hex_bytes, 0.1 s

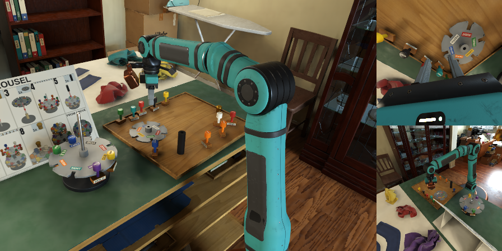R -112 590 1133, -1 100 -1, 16 -1 -99, 42. Camera 1523, 4 53 85, 100 -7 0

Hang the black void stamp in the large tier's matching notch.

83470580980080881A9DD
